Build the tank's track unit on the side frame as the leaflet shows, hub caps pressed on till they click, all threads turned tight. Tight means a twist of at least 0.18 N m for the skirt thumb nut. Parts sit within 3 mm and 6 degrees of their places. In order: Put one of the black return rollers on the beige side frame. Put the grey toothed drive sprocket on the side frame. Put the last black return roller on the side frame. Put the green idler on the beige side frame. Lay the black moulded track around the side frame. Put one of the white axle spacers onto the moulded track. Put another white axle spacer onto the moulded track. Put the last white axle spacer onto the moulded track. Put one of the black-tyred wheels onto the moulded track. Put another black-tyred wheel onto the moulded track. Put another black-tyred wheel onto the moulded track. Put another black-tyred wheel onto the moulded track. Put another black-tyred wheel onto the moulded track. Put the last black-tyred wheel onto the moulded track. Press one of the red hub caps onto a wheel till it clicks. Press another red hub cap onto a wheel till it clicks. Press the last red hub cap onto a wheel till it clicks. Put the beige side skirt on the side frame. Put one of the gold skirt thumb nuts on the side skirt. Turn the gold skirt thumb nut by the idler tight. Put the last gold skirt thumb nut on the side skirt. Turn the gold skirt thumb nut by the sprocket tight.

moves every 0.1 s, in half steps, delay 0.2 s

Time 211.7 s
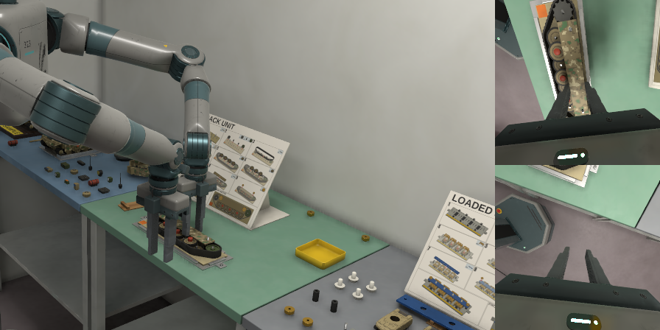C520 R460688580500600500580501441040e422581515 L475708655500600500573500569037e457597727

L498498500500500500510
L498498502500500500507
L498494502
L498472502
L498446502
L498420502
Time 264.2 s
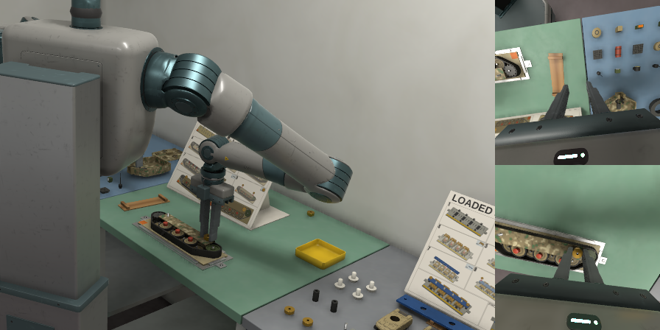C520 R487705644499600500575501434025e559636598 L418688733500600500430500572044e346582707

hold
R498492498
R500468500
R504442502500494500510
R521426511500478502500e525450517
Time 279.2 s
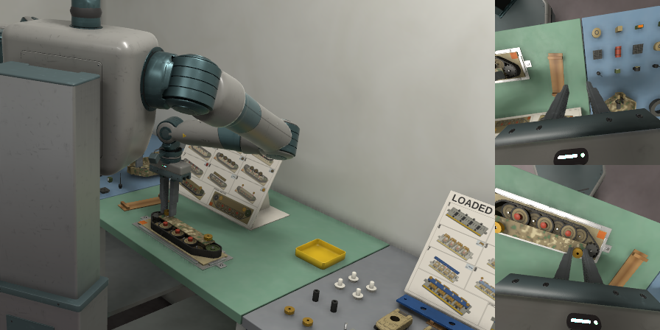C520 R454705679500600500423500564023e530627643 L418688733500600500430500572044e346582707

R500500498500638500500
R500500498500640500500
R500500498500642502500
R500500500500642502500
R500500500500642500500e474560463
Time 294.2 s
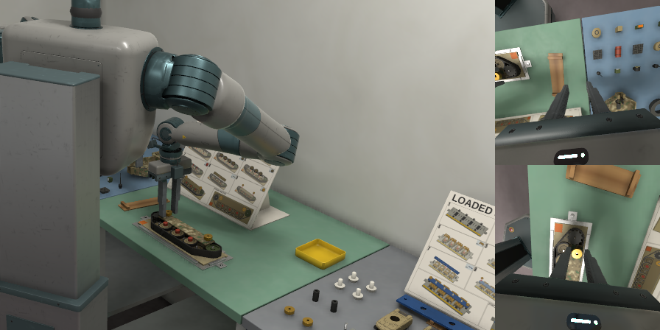C520 R454706679500600501558500582033e530628642 L418688733500600500430500572044e346582707

R500496498500352500500
R500498498500352500500
R500498498500352500500
R500498498500352500500
R500498498500352500500e492444530
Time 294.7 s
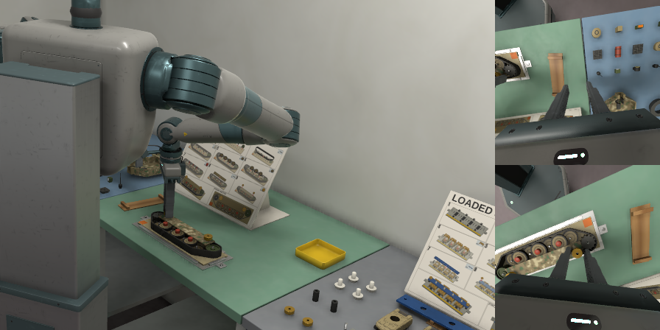C520 R454706679500600501456499590033e531617648 L418688733500600500430500572044e346582707

R500498498500352500500
R502498498500360498500
R502498498500400498500
R502498496500446500467
R500498496
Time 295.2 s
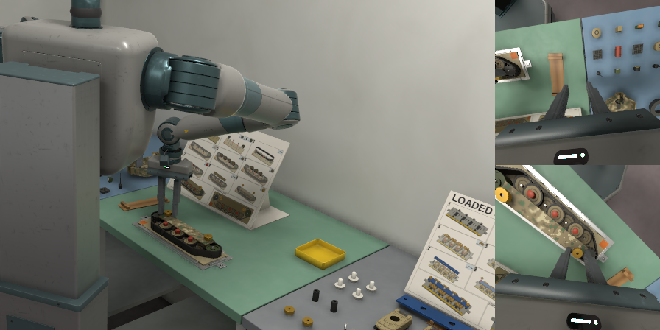C520 R454706679500600501401500512033e529607653 L418688734500600500430500572044e346582707

hold
hold
R500496498500508500500
R500496498500548500500
R500496498500592500500
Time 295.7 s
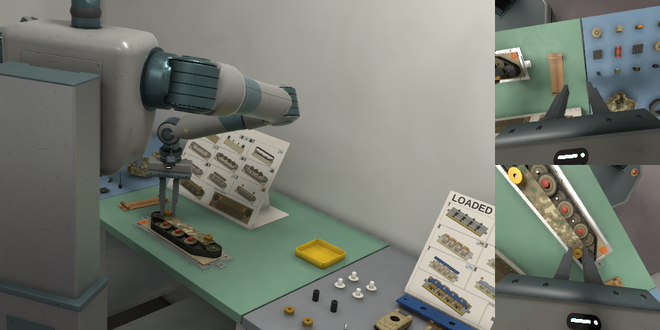C520 R454706679500600500400500504023e529606654 L418688734500600500430500572044e346582707

R500496498500626500500
R500496498500642500500
R500496498500646500500
R500496498500648500500
R500496498500648502500
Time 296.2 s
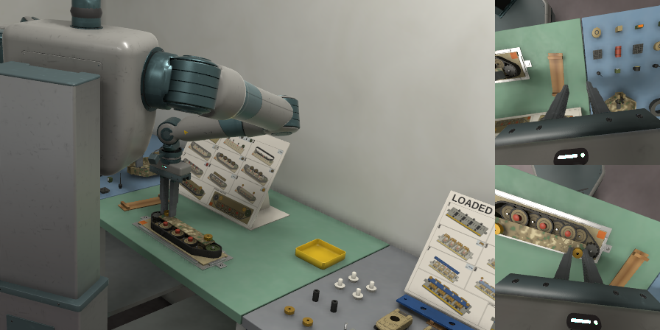C520 R454706679500600500435500576023e530615650 L418688734500600500430500572044e346582707

R500496498500648502500
R500496500500648502500
R500496500500648502500e497546474
R500496500500648500500
R500496500500648500500
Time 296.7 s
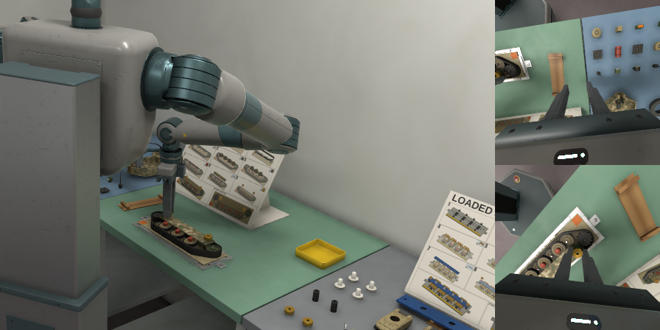C520 R454706679500600500536500593023e530625644 L418688733500600500430500572044e346582707

R500496500500650500500
R500496500500650500500
R502496500502648500500
R502496502502648500500
R502496502502648500500
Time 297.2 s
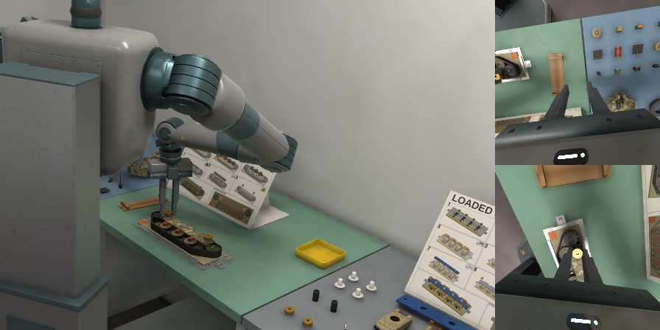C520 R454706678500600500599500513023e528637637 L418688733500600500430500572044e346582707

R502496502502648500500
R502496502502648500500
R502496502500648500500
R504496502500648500500
R504496500500642500500
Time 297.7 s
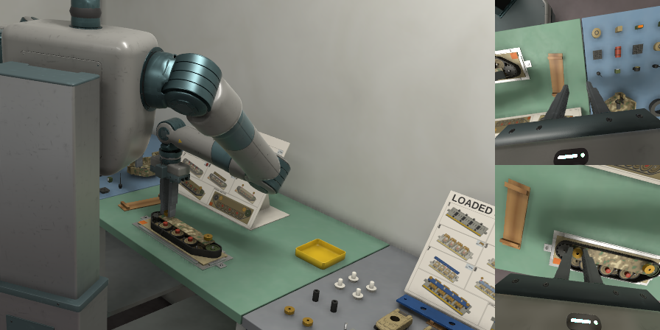C520 R454706679500600500559500420023e522649629 L418688733500600500430500572044e346582707

R504496500500602498500
R504496500500556498500
hold
hold
hold
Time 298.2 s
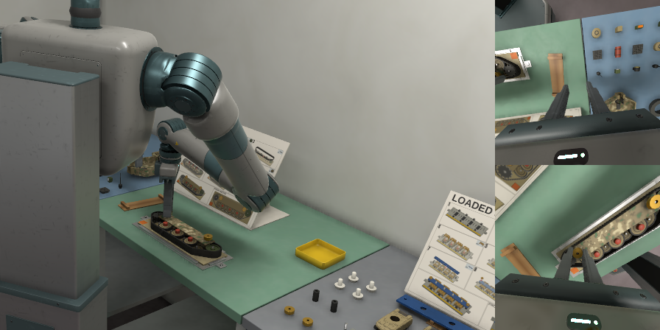C520 R454706679499600500497500400023e517657624 L418688733501600500430500572044e346582707

hold
R504496500502452498510
R504496500502404498500
R502496498500366498500
R500498496500356500500
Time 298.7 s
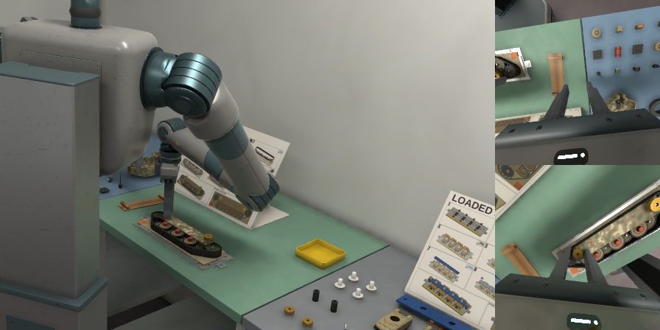C520 R454705679500600501518501402033e519654626 L418688733500600500430500572044e346582707

R500498496500352500500
R500498496500352500500
R500498498500352500500
R500498498498352500500
R500498498498352500500
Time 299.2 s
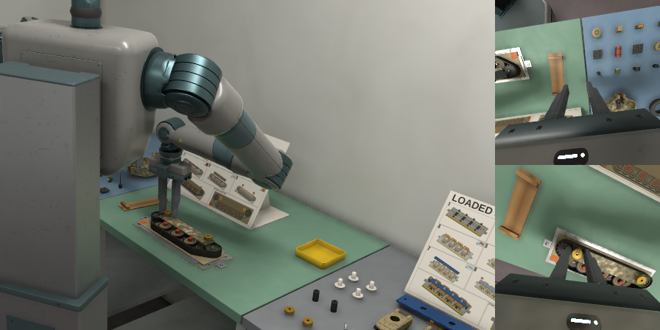C520 R454705679501600501595500468033e526642634 L418688733500600500430500572044e346582707

R500498498498352500500
R502498498500352502500
R502498496500352502500
R502498496500354500500
R500498498500352500500
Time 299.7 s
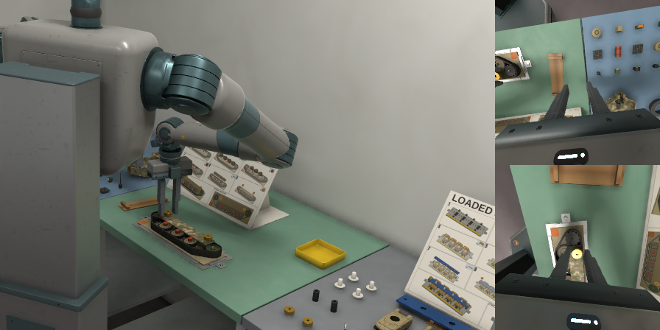C520 R454706679500600500574500568033e530630641 L418688734500600500430500572044e346582707

R500498498500352500500
R500498498500352500500
R500496496500352500500
R500496498500352500500
R500496498500352500500
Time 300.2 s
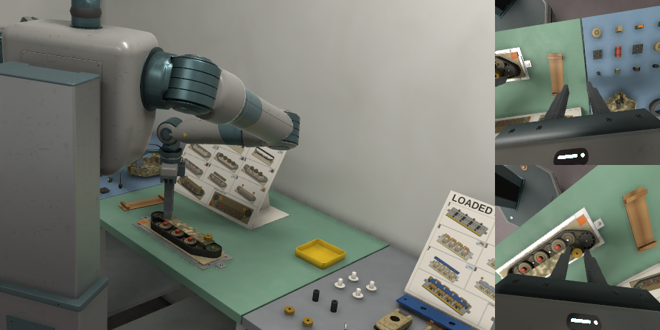C520 R454706679500600501476499597033e531619647 L418688734500600500430500572044e346582707

R500498498500352500500
R500498498500352500500e489446529
R500498498500360500500
R500498498500400500500
R502498498500446498467
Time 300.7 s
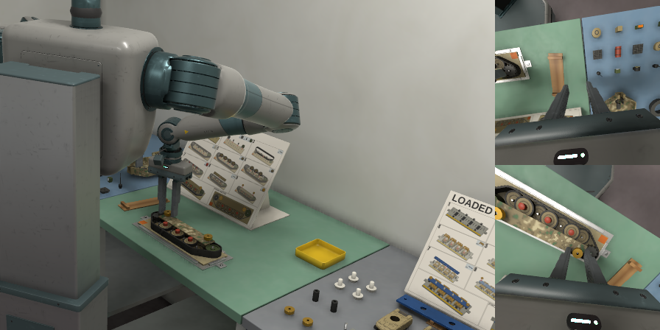C520 R454706679500600501403499526033e530608653 L418688733500600500430500572044e346582707

hold
R500498498
R502498498500500500500
R502498498500508500500
R502498498500548500500
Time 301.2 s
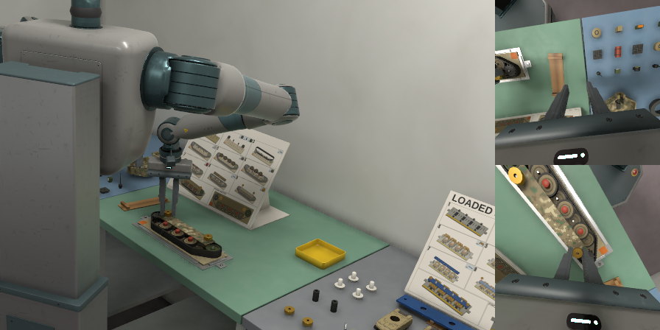C520 R454706679500600500400500503023e529606654 L418688733500600500430500572044e346582707

R502498498500594500500
R502498498500628500500
R500498498500642500500
R500498498500646500500
R500498498500648500500
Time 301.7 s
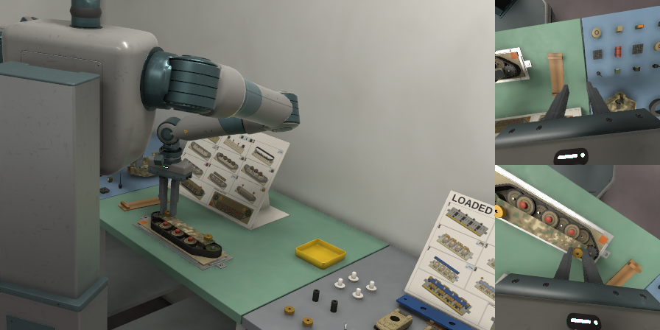C520 R454706679500600500421500561023e530612651 L418688734500600500430500572044e346582707

R500498498500648502500
R500498498500648502500e501548474
R500498500500648502500
R500498500500648502500
R500498500500648502500
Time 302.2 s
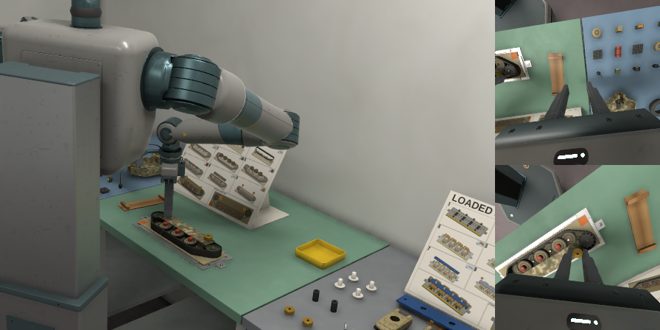C520 R454706679500600500515500599023e531623645 L418688733500600500430500572044e346582707

R500496500500648502500
R500496500500648500500
R500496500500648500500
R502496500500648500500
R502496500502648500500
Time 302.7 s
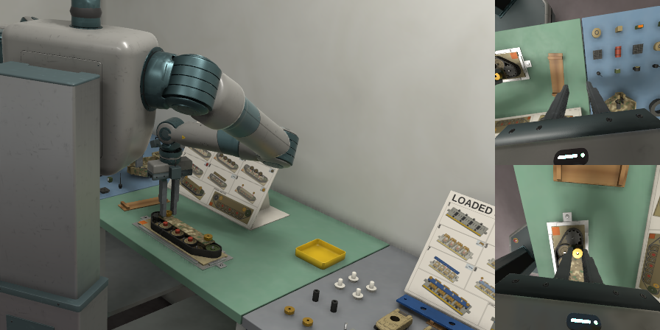C520 R454706679500600500594500534023e529634639 L418688733500600500430500572044e346582707

R502496502502648500500
R502496502502648500500
R502496502502648500500
R502496502500650500500
R502496502500650500500
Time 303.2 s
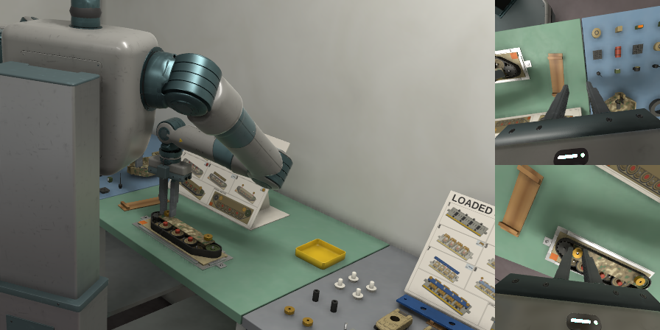C520 R454706679500600500575500434023e524646631 L418688733500600500430500572044e346582707

R504496500500642500500
R504496500500600498500e471534479
R504496500500554498500
hold
hold
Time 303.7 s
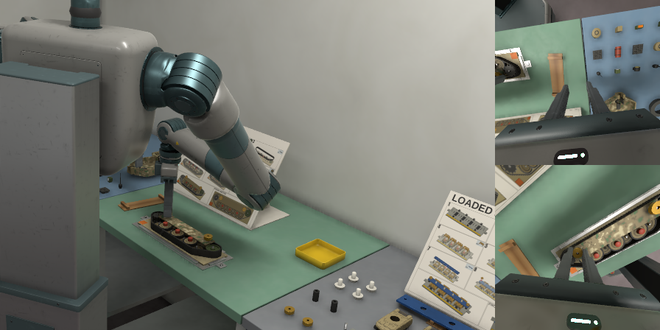C520 R454706679499600500500500400023e517656624 L418688733500600500430500572044e346582707

hold
hold
R504496500502452498510
R504496500502404498500
R502496498500368500500
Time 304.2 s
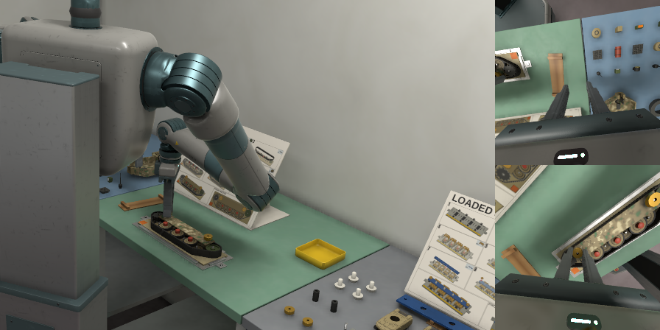C520 R454706679500600500502500400033e518656625 L418688733500600500430500572044e346582707

R500498496500356500500
R498498498500352500500
R498498498500352500500
R500498498500352500500
R500498498500352500500
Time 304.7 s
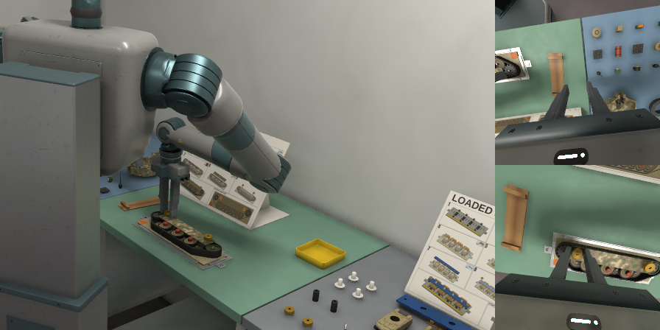C520 R454705679500600501586500448033e525644633 L418688733500600500430500572044e346582707

R500498496498352500500
R500498496498352500500
R502498498500354500500
R502498498500354502500
R500498498500352502500
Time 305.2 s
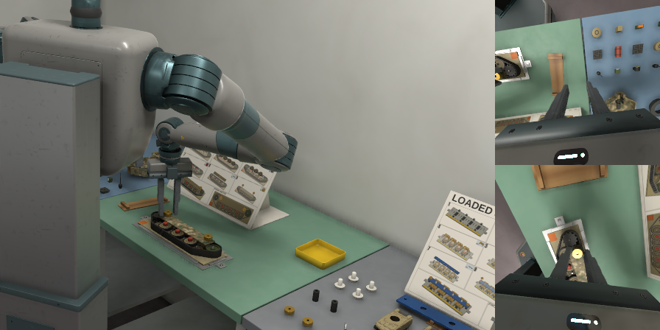C520 R454706679501600500586499550033e529632640 L418688734500600500430500572044e346582707

R500498498500352500500
R500498498500352500500
R500496498500352500500
R500496498498352500500
R500498498500352500500
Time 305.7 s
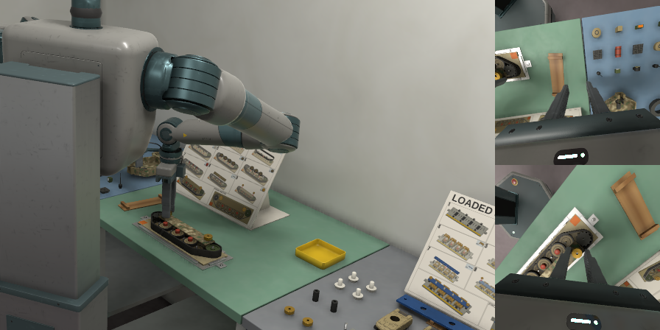C520 R454706679500600501497499600033e531621646 L418688733500600500430500572044e346582707

R500498498500352500500
R500498498500352500500
R500498496500352500500e489446529
R500498496500360500500
R502498498500400500500
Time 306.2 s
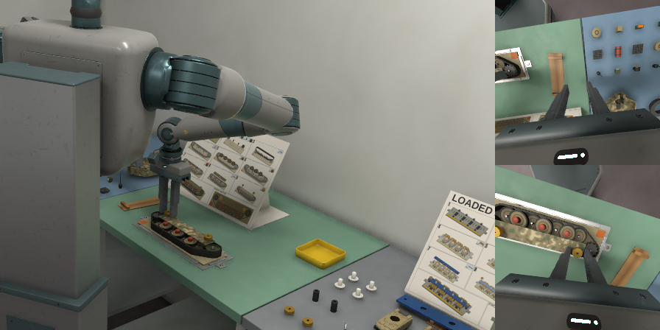C520 R454706679500600500411500546033e530610652 L418688733500600500430500572044e346582707

R500496498500446500467
hold
R500498498
hold
R502498498500508500500
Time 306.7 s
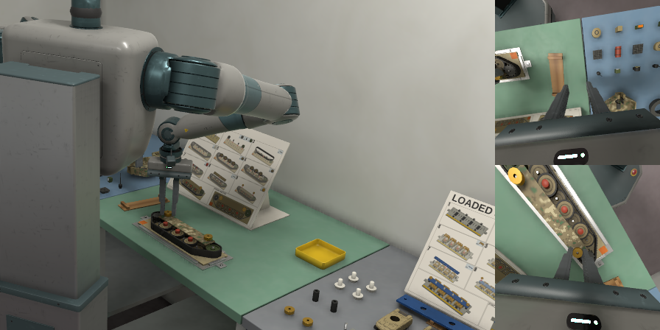C520 R454706679500600500400500503023e529605654 L418688734500600500430500572044e346582707

R500498498500544500500
R500498498500588500500
R500498498500620500500
R500498498500636500500
R500498498500640500500
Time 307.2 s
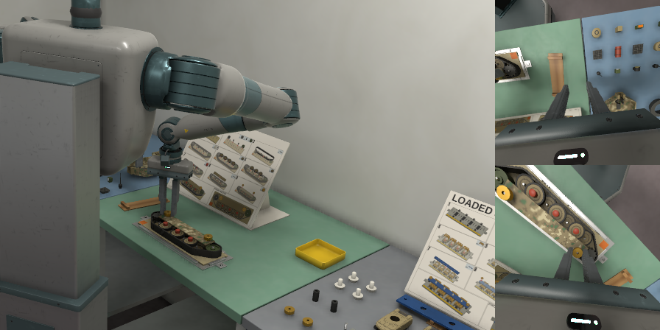C520 R454706679500600500409500541023e530609652 L418688734500600500430500572044e346582707

R500498498500640500500
R500498498500640500500
R500498498500640502500
R500498500500640502500
R500498500500642502500e499544476
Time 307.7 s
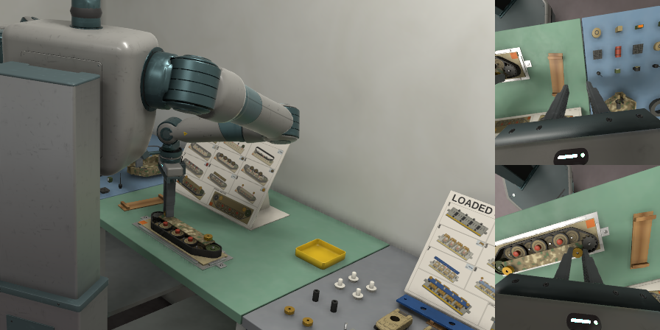C520 R454706679500600500486500599023e531620647 L418688733500600500430500572044e346582707

R500498500500642500500
R500498500500642500500
R500498500500640500500
R500498500502640500500
R500498502502642500500
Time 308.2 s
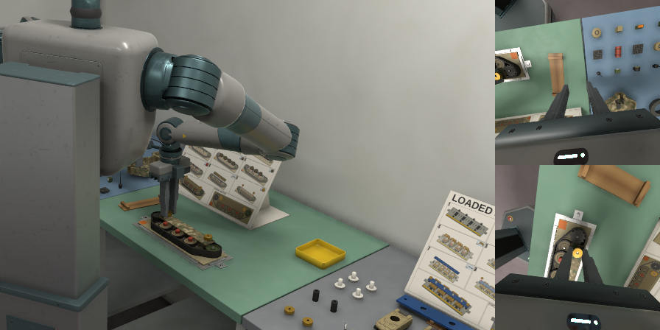C520 R454706678500600500577500564023e530629642 L418688733500600500430500572044e346582707

R500498502502642500500
R502498500500644500500
R502498498500636500500
R502498496500598500500
hold
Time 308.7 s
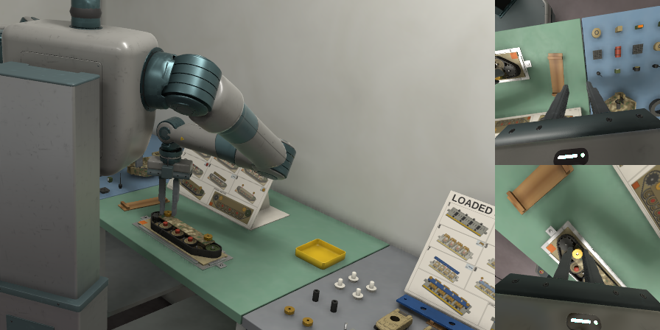C520 R454705679500600500595500469024e527641635 L418688734500600500430500572044e346582707

hold
hold
R500500498500504500500
hold
hold
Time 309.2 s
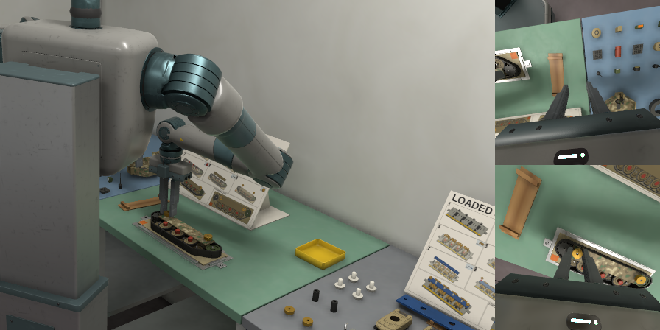C520 R454705679500600500586500449024e526643633 L418688734500600500430500572044e346582707

hold
R502500498500530500500
R502500498500554500500
R502500498500552500500
R500500498500532500500
hold
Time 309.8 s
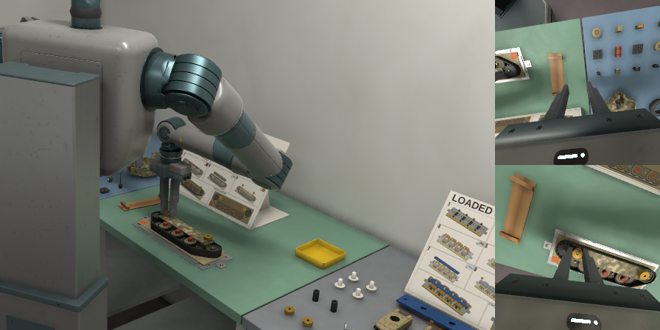C520 R454705679500600500575500434025e524646631 L418688734500600500430500572044e346582707

hold
hold
hold
R500500498500502500510
R500500498502502500507
hold
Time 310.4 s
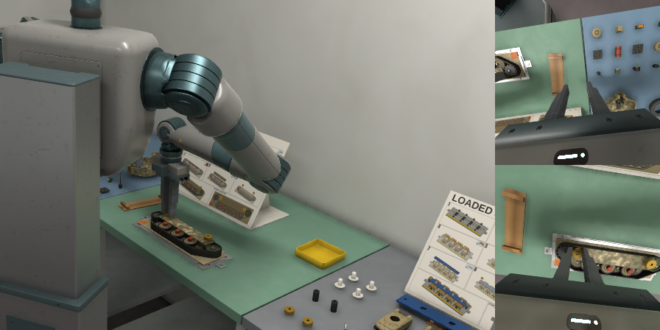C520 R454705679500600500569500428025e524646631 L418688733500600500430500572044e346582707

hold
R502484500500500500500
R506458504e509474518
R519438515500500500508e521454529
R538428532
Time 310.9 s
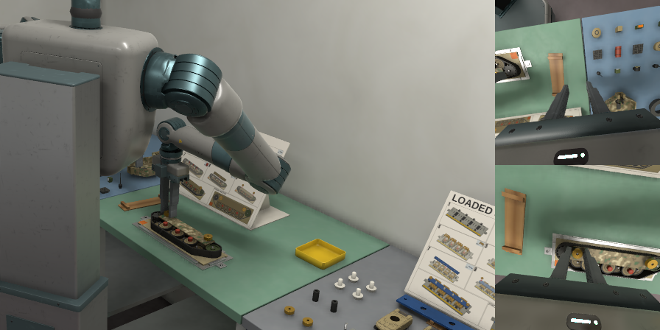C520 R454705679500600500569500427032e524646632 L418688733500600500430500572044e346582707

R556434547
R569440561
R569452561
R559460553
R542472536
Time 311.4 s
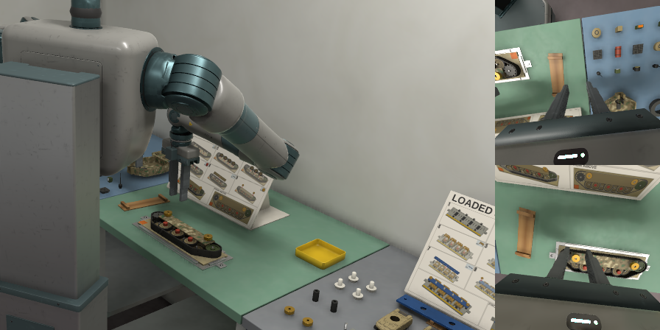C520 R464692688500600500569500427040e531635636 L418688733500600500430500572044e346582707

R525484519
hold
hold
hold
R500498498
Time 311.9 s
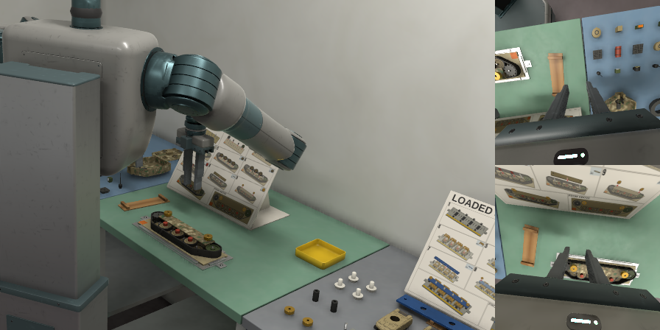C520 R471687694500600500569500427040e533631637 L418688733500600500430500572044e346582707

hold
hold
hold
hold
hold
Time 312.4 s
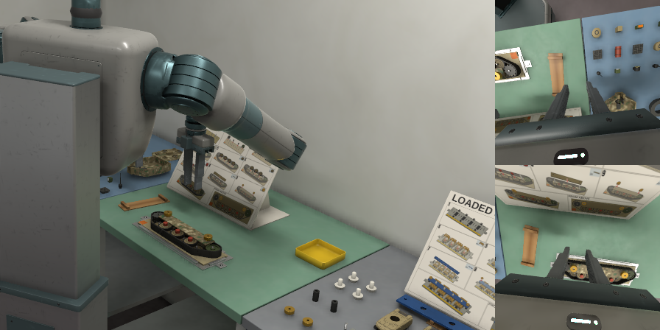C520 R471687694500600500569500427040e533631637 L418688733500600500430500572044e346582707

hold
R500498498
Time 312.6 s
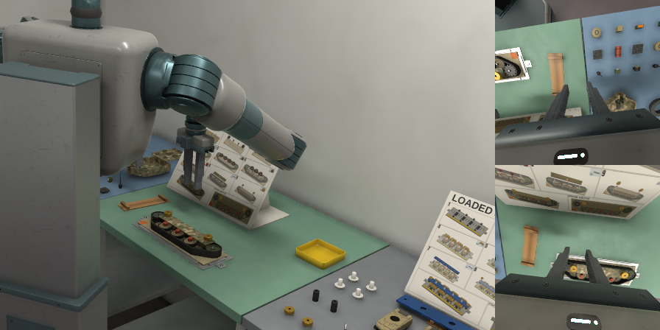C520 R471687694500600500569500427040e533631637 L418688733500600500430500572044e346582707

done
